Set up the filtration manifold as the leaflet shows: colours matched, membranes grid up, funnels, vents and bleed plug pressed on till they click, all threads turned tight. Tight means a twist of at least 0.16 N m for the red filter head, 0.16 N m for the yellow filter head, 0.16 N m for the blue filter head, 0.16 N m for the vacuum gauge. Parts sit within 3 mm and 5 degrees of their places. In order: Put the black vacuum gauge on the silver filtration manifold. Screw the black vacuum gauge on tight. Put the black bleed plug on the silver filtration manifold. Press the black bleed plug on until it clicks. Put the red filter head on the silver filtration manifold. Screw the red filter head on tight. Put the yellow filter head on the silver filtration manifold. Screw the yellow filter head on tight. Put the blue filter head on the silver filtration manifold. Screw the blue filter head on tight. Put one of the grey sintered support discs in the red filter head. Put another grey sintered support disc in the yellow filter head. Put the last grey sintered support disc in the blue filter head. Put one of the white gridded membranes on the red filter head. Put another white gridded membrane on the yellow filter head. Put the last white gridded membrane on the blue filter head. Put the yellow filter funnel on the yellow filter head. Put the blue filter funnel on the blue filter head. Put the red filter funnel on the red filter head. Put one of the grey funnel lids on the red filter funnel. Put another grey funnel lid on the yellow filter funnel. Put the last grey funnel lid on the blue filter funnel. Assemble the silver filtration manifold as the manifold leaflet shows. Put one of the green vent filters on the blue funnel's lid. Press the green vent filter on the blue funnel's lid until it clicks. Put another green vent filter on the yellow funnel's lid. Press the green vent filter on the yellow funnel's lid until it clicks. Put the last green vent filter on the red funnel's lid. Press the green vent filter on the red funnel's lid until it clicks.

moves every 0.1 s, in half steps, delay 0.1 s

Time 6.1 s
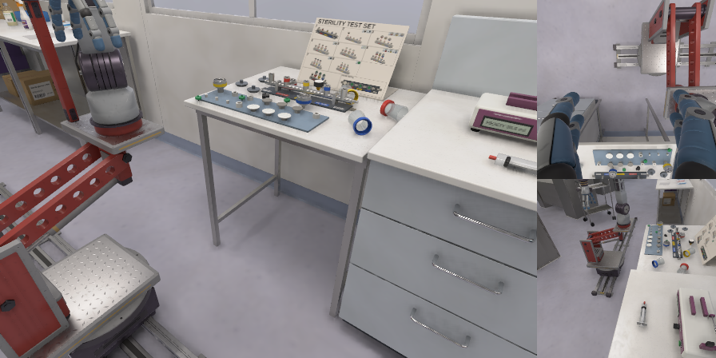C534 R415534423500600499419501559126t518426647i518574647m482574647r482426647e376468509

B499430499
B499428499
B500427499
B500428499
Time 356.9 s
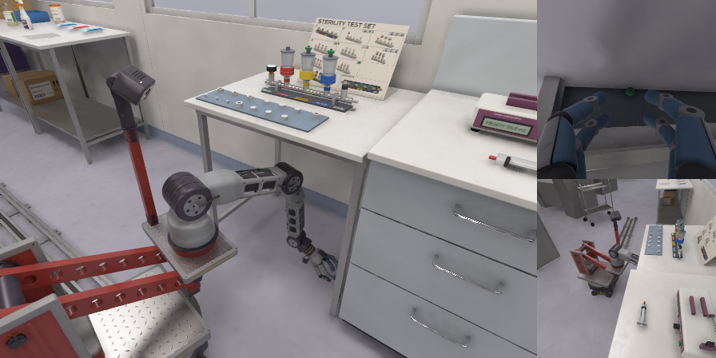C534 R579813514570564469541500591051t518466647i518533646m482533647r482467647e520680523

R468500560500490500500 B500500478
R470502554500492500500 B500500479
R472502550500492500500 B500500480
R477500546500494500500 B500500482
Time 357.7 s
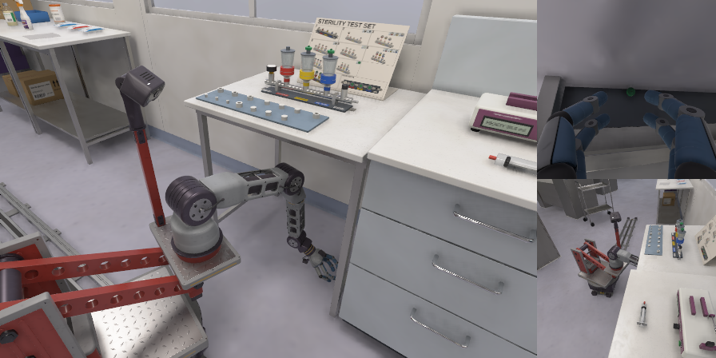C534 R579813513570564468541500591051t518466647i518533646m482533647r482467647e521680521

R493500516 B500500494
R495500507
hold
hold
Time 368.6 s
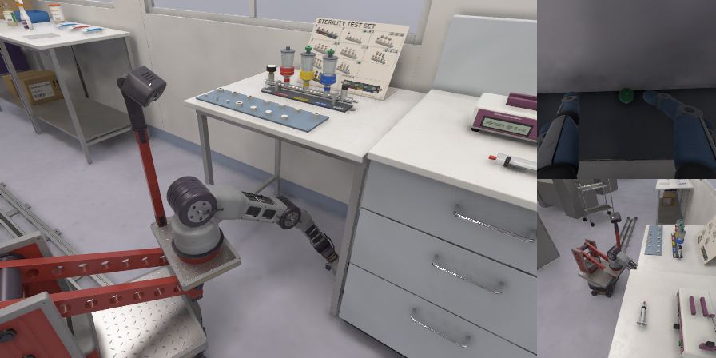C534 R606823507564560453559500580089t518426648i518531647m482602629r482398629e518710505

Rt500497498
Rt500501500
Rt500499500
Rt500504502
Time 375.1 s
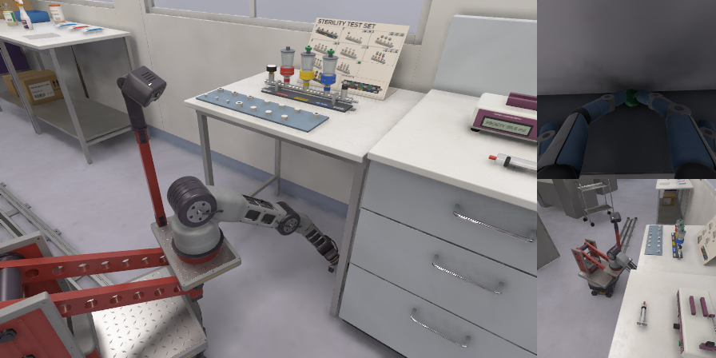C534 R608825505563562453559500580012t520495644i518523649m482602629r482398629e517714502

R491498506t497509496i500489497
R491498504i500488497
Rt498509496
Rt500509496
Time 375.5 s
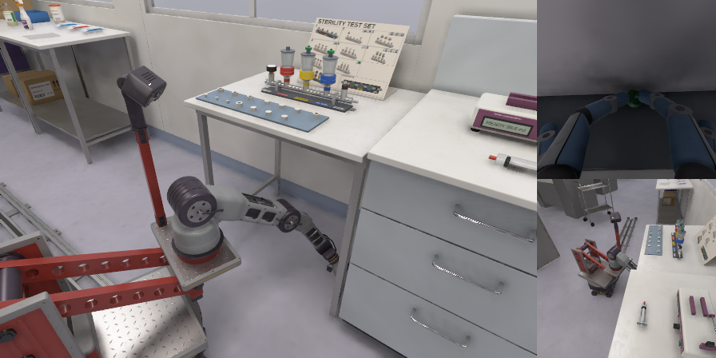C534 R607825506563562453559500580011t517497643i518524649m482602629r482398629e518712503

Rt502508496i500486496
hold
R498500502
R486500509
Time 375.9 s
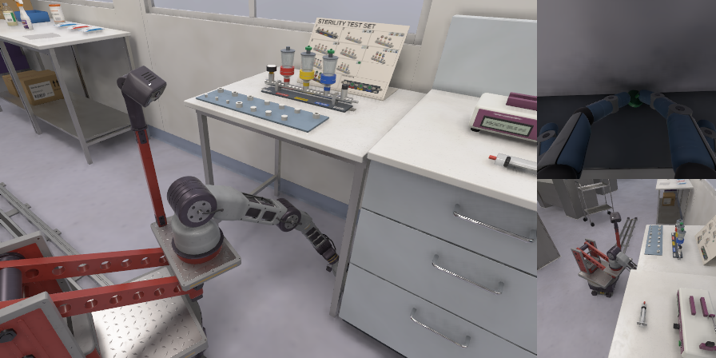C534 R607825506563562453559500580011t518498643i518525649m482602629r482398629e518712504

R469500517
R446498526
R429498532500498500500
R417498534500494500500
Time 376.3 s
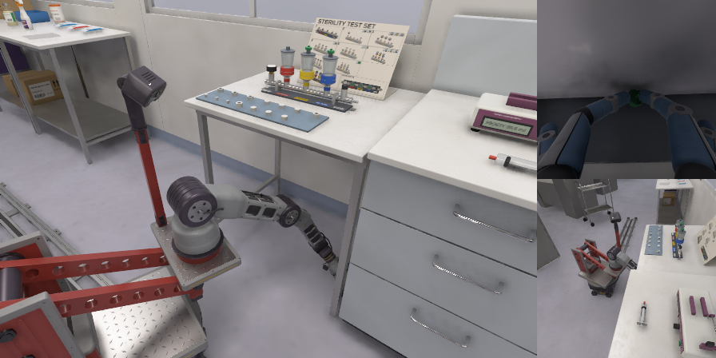C534 R599825509563562453559500581011t519498643i518525649m482602629r482398629e518705510

R416498528500488500500
R419498522500480498500
R420500519500474500500
R418502518500468500500
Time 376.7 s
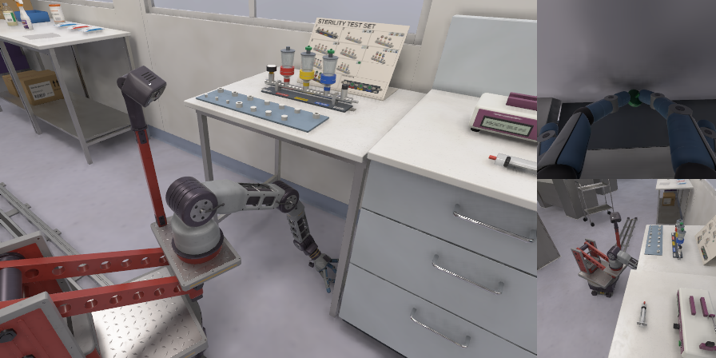C534 R582825515568562460551499586011t519498643i518525649m482602629r482398629e515696520

R416500516500462500500
R413502513500460500500
R415500512500460500500
R418502509500464500500
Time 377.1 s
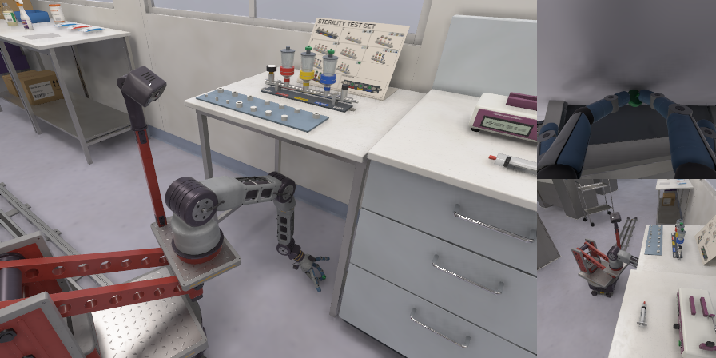C534 R565825518576562479527500596011t519498643i518525649m482602629r482398629e511691526

R422502507500468500500
R435502504500478500500
R453502502500486498500
R476500501
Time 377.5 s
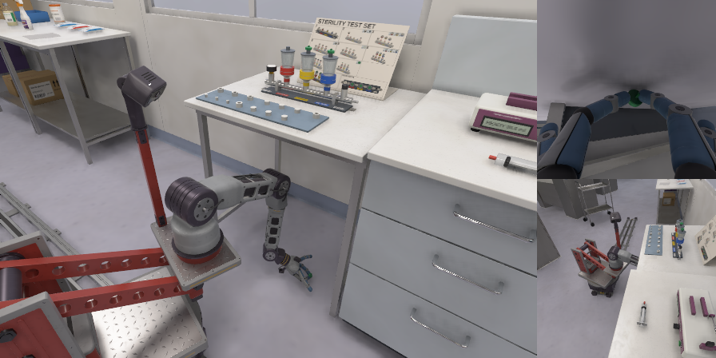C534 R551825520578562494508500600011t519498643i518525649m482602629r482398629e506692531

R490502500
hold
hold
hold
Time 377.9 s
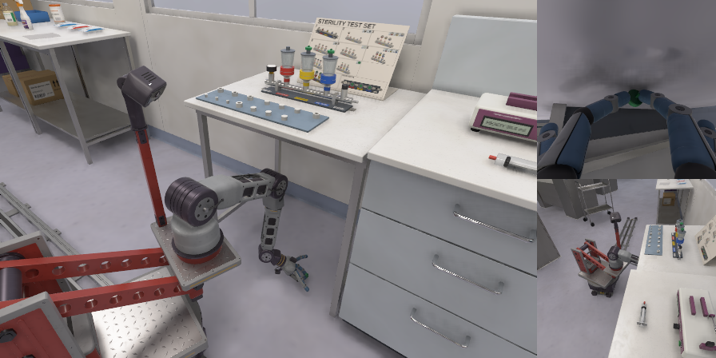C534 R549825520579561495507500600011t519498643i518525649m482602629r482398629e505693531

hold
R500502500
hold
R500504500
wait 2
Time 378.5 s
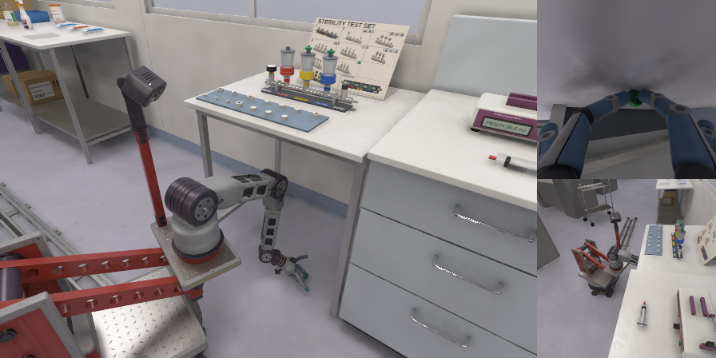C534 R549825520579561495507500600010t519498643i518525649m482602629r482398629e505693531

hold
Rt500496502i500489497m500499501r500501501
Rt500479507i500504501m500492506r500508506
Rt500459509i500527503m500482513r500518513
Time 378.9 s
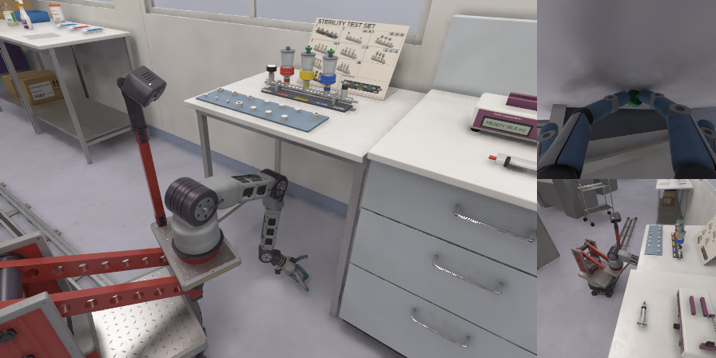C534 R548825520579561495507500600014t519492646i518522649m482601630r482399630e505693531

Rt500440503i500544500m500475516r500524516
Rt500451497i500546496m500478513r500522513
Rt500470494
Rt500486496r500507503
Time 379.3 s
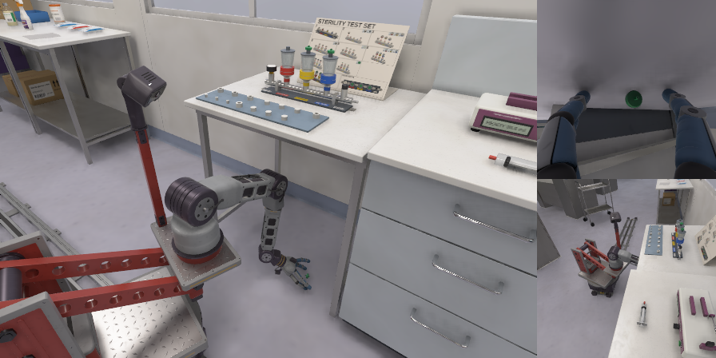C534 R549826520579561495507500600124t519431648i518572648m482575646r482425646e505693531

hold
hold
hold
hold
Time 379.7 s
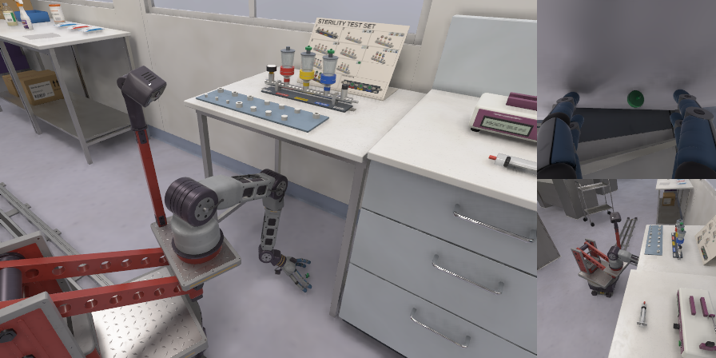C534 R549826520579561495507500600126t519426647i518574647m482574647r482426646e505693531

hold
hold
R499478504498502511500t500502500i500498500m500498500r500502500
R499460506496506521500t500505500i500495500m500495500r500506500
R504454511495510536500t500508500i500492500m500492500r500509500
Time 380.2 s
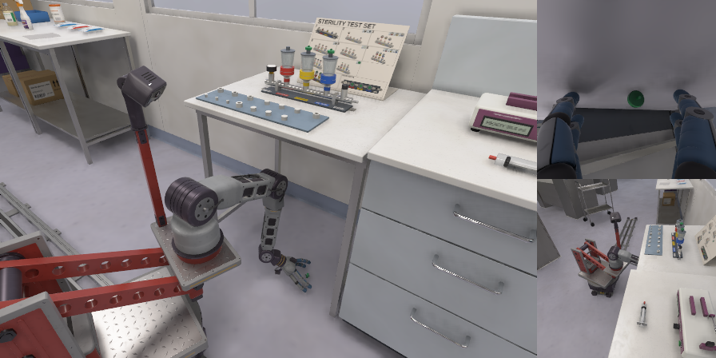C534 R548823520576565494507501600126t519427647i518573647m482573647r482427647e507686532

R508468507492516547500t500510500i500490500m500490500r500510500
R512476510493518553500t500510500i500489500m500489500r500510500
R512482508493520555500t500508500i500489500m500489500r500510500
R510488508496518548500t500506500i500490500m500489500r500511500
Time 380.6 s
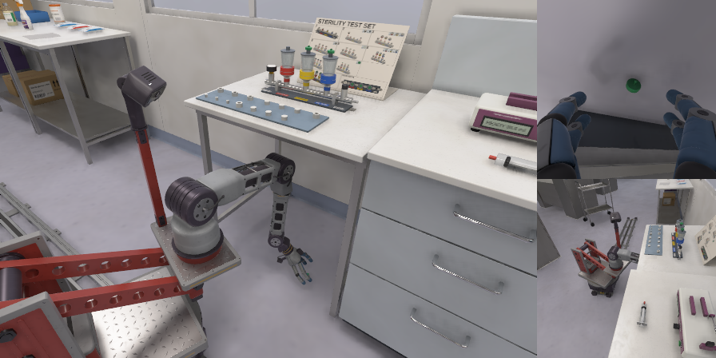C534 R549817521552584484516509598105t519439647i518561647m482561647r482439647e515669530

R508490509498516539500t500505500i500490500m500489500r500511500
R506496507500514531500t500506500i500489500m500489500r500511500
R505496505501514524500t500507500i500489500m500489500r500511500
R504498501503512522500t500508500i500489500m500489500r500512500
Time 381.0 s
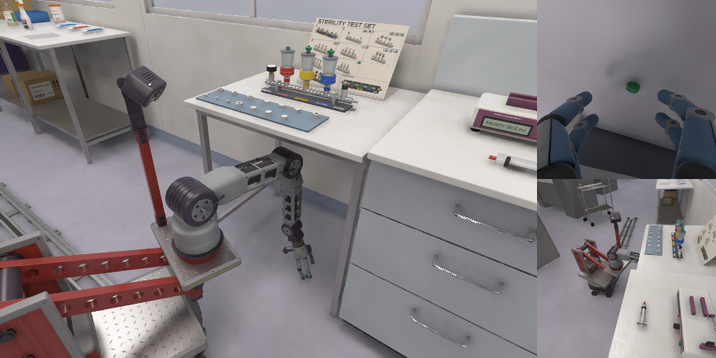C534 R550816523528594479524515596086t519446647i518548647m482548647r482452647e520664525

R502496502502510520500t500508500i500489500m500489500r500512500
R502498502504510520500t500508500i500489500m500488500r500512500
R503498503504510520500t500508500i500488500m500488500r500511500
R505498505506510519500t500508500i500495500m500495500r500505500
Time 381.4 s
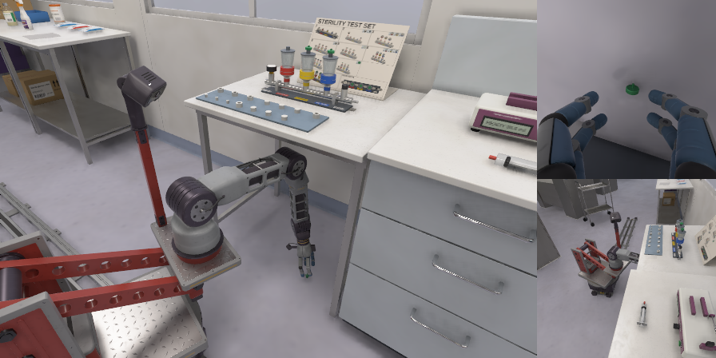C534 R550815524514597480529516594064t519456647i518536647m482535647r482466647e523663521

R503498505506512519500t500509500i500494500m500495500r500505500
R503500505510512520500t500510500
R503500505513514522500t500501499i500497499m500497499
R507498505515514523500t500509497i500485496m500486496r500514496
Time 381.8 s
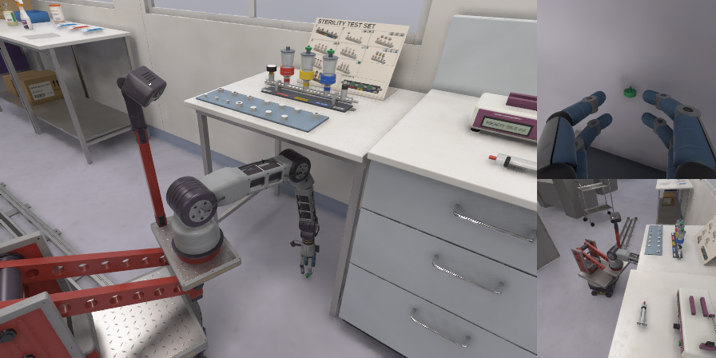C534 R552815525501599484534515593046t519467647i518529647m482529647r482471647e527663517

R510498508517516523500t500503500i500499500m500499500r500501500
R512500508524518526500t500505500r500498500
R512504510530518526500
R516510509535518527500
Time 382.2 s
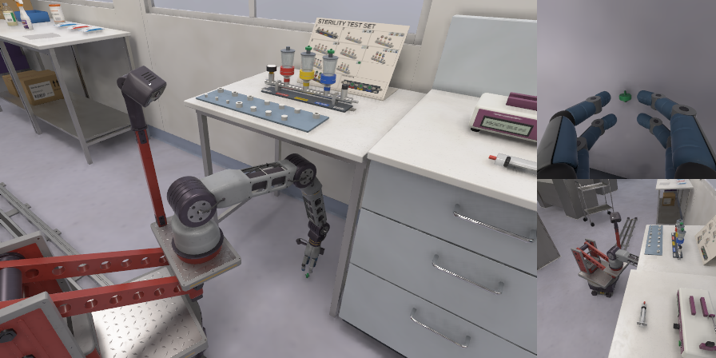C534 R553815527484599497543509590039t519471646i518526647m482526647r482474646e533666508

R516514507534514525500
R513510503522510518500m500501500
R504506501510504508500
hold
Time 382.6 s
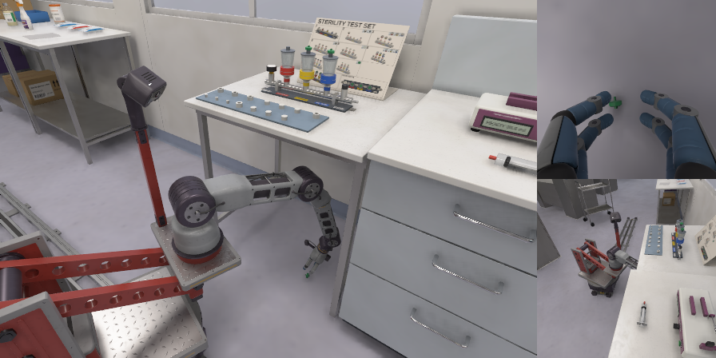C534 R556817528471594516550501586040t519472646i518527647m482527647r482472646e536673500

hold
hold
R507508505500490500500
R512518508500482500500
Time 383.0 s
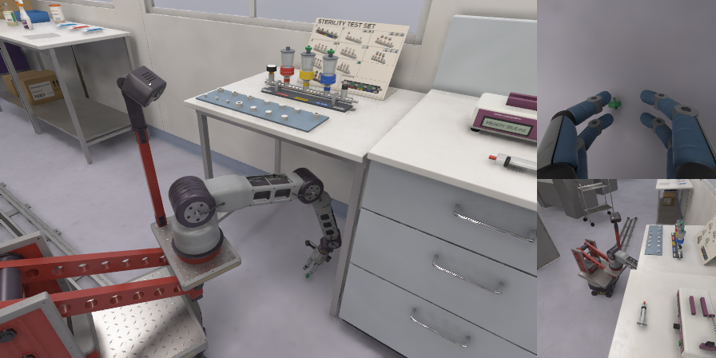C534 R556817528470594516548500587040t519472646i518527647m482528647r482472646e536674500

R506528507500484500500
R497528505
R491520504
R487512507
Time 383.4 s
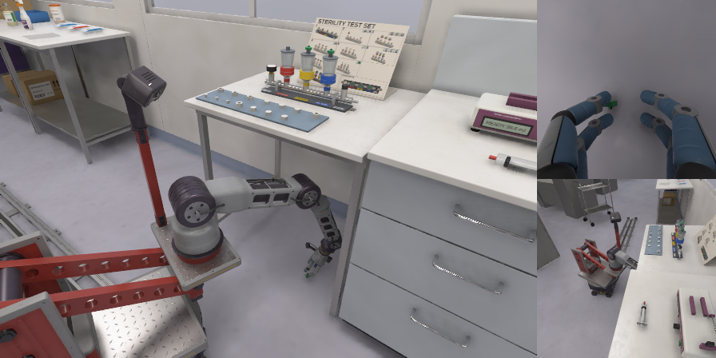C534 R556822529469594514542500591040t519472646i518527647m482528647r482472646e534681500

R487504507
R487502505
R491500504
R491500504
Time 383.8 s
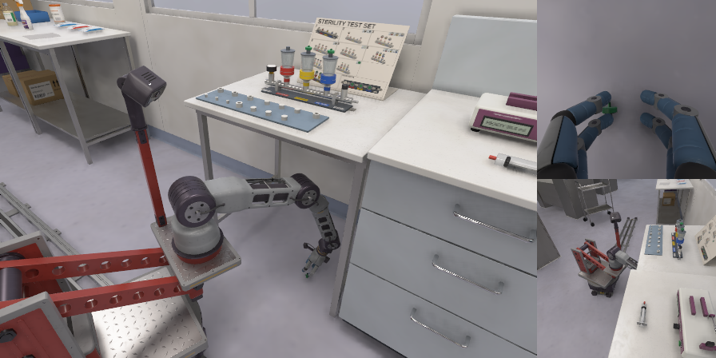C534 R554823531469594514542500591040t519472646i518527647m482528647r482472646e534680502

R493500506
R491500504
R491500504
R493500504
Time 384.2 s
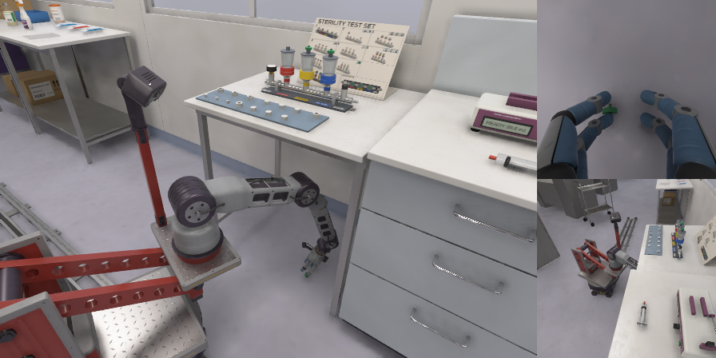C534 R552823531469594514542500591040t519472646i518527647m482528647r482472646e533679503

R496496501r500500501
R500488500
R504478499
R503474495
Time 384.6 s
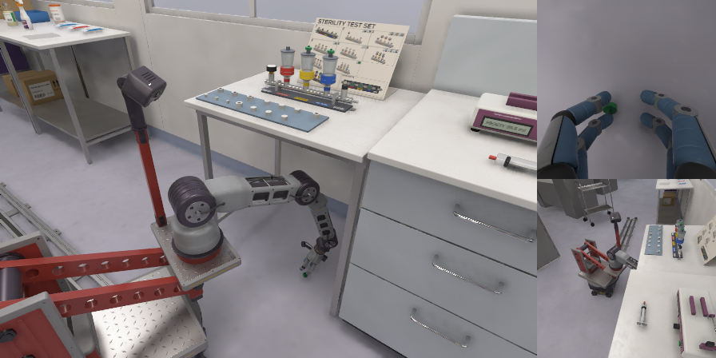C534 R552820532469594514542500591040t519472646i518527647m482528647r482472647e534677503

R499476484
R492480473
R489488466
R491492467
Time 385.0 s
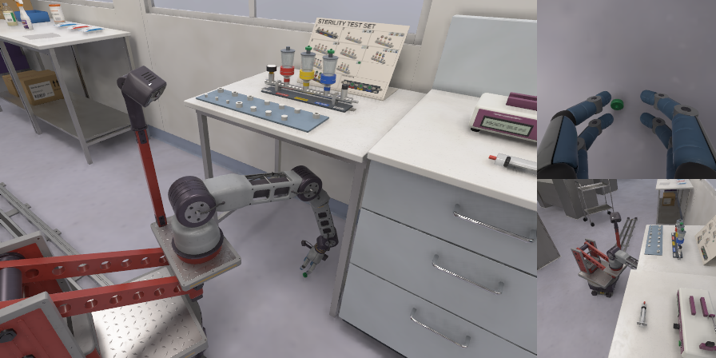C534 R551816527469594514542500591040t519472646i518527647m482528647r482472647e536671501

R493496479
hold
R500500500
hold
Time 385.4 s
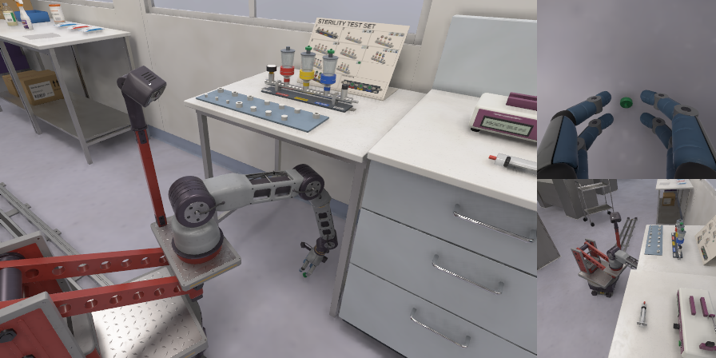C534 R550816524469594514542500591040t519472646i518527647m482528647r482472647e537670500

hold
R493516504500498500500i500499499m500499499r500501499
R483532508t500504499i500492498m500492498r500508498
R479542509500498500500t500501500i500499500m500498500r500502500
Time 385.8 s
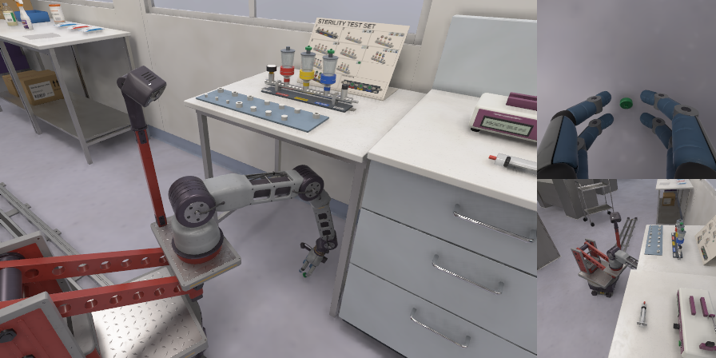C534 R549819525469594514541500591038t519472646i518526646m482526646r482474646e536673501

R483540508500498500500t500502500i500496500m500497500r500504500
R489532504i500503501m500503501r500498501
R492524502r500498500
R498512502
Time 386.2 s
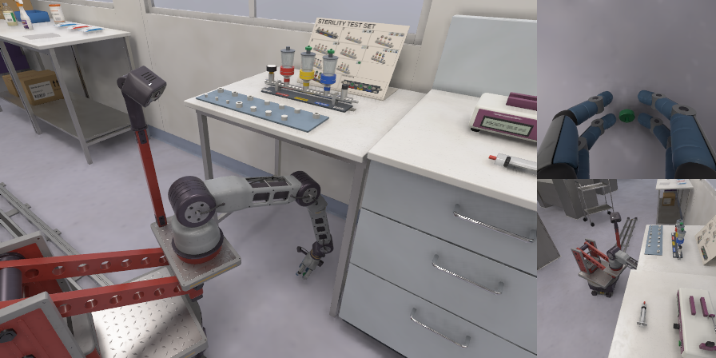C534 R546825526469594514541500591035t519474646i518525647m482525646r482475647e534679502

Rm500501500
hold
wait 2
R500502500
hold
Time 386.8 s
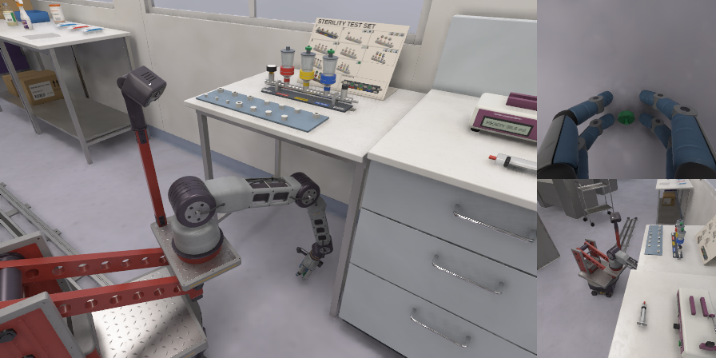C534 R546826526469594514541500591036t519474646i518526647m482526647r482474646e534680502

hold
hold
Rm500495501r500505501
Rm500496501r500504501
Rm500496501r500504501
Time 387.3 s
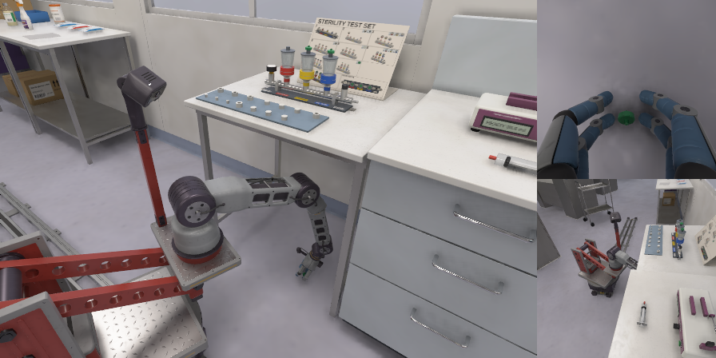C534 R546826526469594514541500591036t519474646i518526647m482524647r482476647e534680502

Rm500494500r500506500
Rm500494500r500506500
Rm500493499r500507499
Rm500493499r500507499
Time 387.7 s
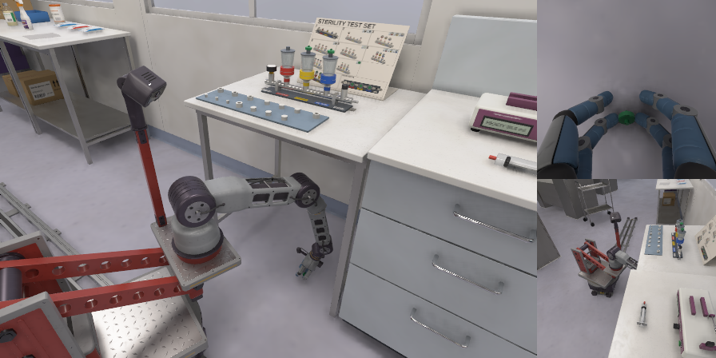C534 R546826526469594514541500591036t519474646i518526647m482519648r482481648e534680502

Rm500492498r500508498
Rm500491497r500509497
Rm500491497
Rr500509497
Rm500491497
hold
R498496500
R498492500
R498484500
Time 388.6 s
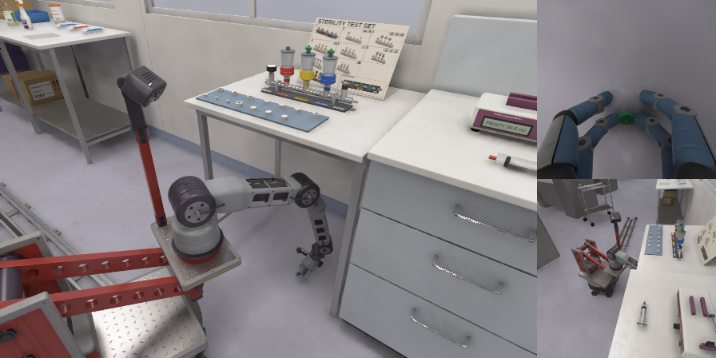C534 R546826526469594514541500591036t519474646i518526647m482518648r482481648e534679502

R496476499
R494468499
R489464498
R483464498
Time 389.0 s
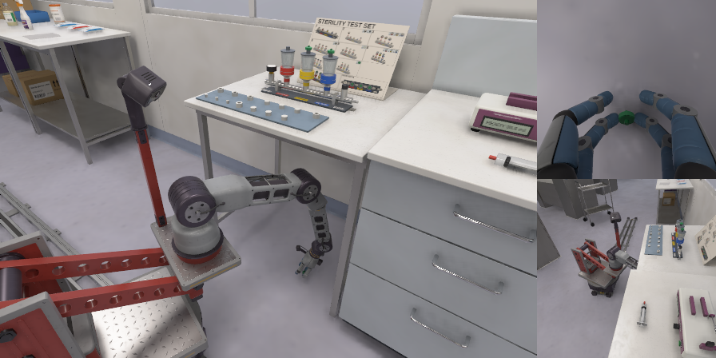C534 R544820526469594514541500591036t519474646i518526647m482518648r482481648e535672503

R483468498
R485478497
R491490498
R498496500
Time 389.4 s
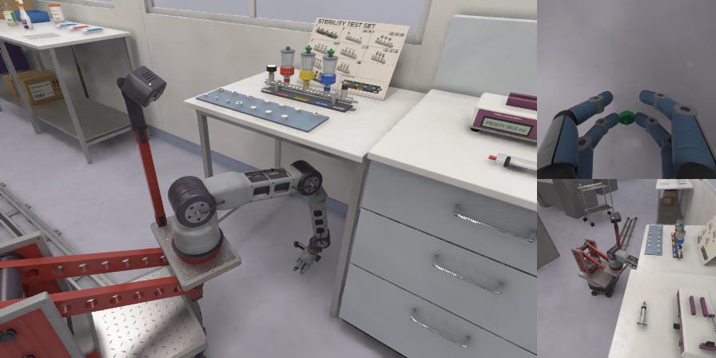C534 R542815525469594514541500591036t519474646i518526647m482518648r482481648e535666504

hold
hold
hold
R503500495 B500500501
R506500490500502500500 B500500503
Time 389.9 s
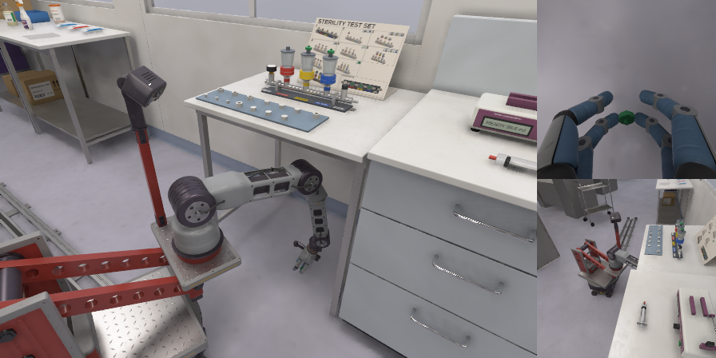C534 R542815525469594513540500591036t519474646i518526647m482518648r482481648e535666504

R509500486 B500500506
R512500481500504500500 B500500509
R517500474500504500500 B500500511
R520500469500506500500 B500500513
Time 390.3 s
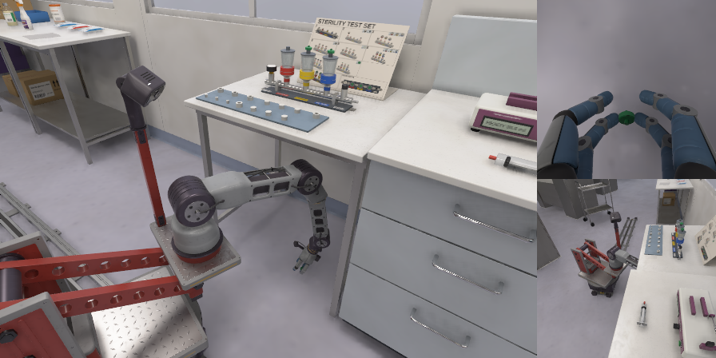C534 R542815525469594514541500591036t519474646i518526647m482518648r482481648e535666504

R524500465500506500500 B500500515
R527500460500508500500 B500500518
R529500456500508500500 B500500519
R531500453500508500500 B500500521
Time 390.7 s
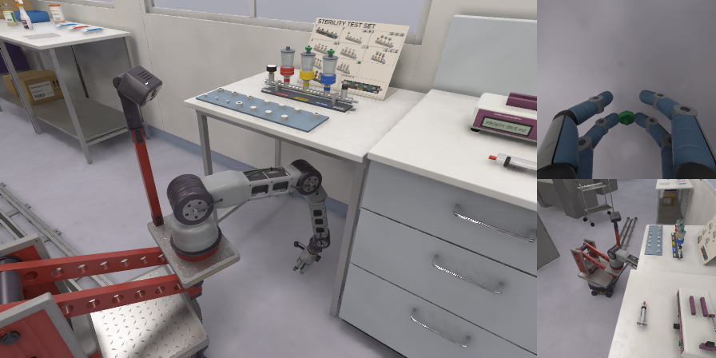C534 R542815525469594514541500591036t519474646i518526647m482518648r482481648e534667504

R533500449500508500500 B500500522
R536500447500510500500 B500500524
R538500445500510500500 B500500524
R539500444500510500500 B500500525
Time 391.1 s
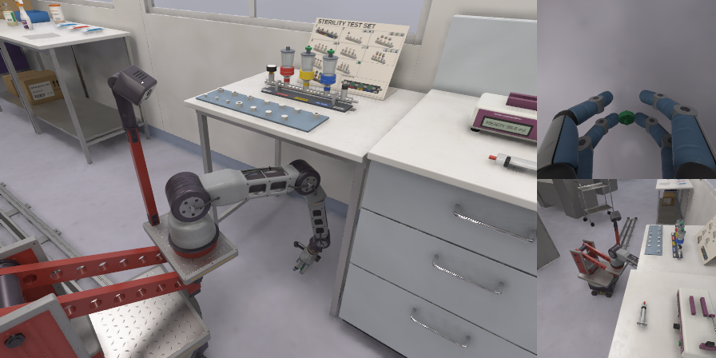C534 R542815525469594514541500591036t519474646i518526647m482518648r482481648e533667504

R538500441500510500500 B500500525
R537500442500510500500 B500500526
R538500442500510498500 B500500526
R539500443498510498500 B500500526
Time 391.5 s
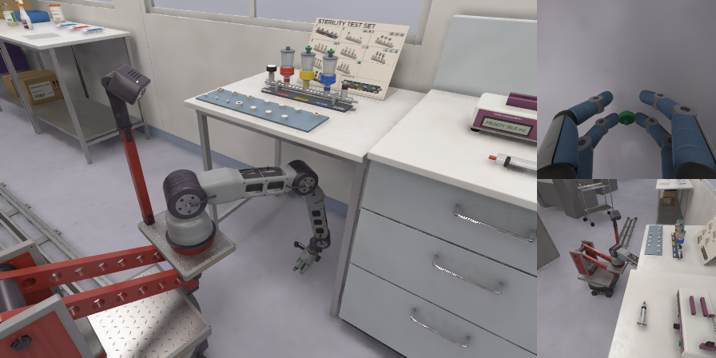C534 R542815525468594514541500591036t519474646i518526647m482518648r482481648e531668504

R538500444498510500500 B500500525
R537500446500510500500 B500500523
R534500449500508500500 B500500522
R530500453500508500500 B500500521
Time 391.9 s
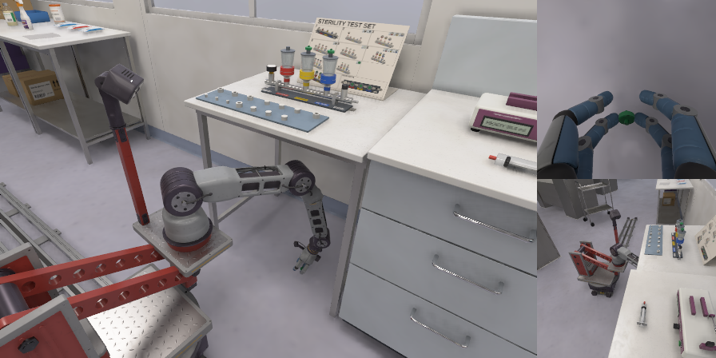C534 R542815525469594514541500591036t519474646i518526647m482518648r482481648e528668505

R529500456500508500500 B500500520
R527500460500508500500 B500500518
R523500464500506500500 B500500516
R519500470500504500500 B500500514
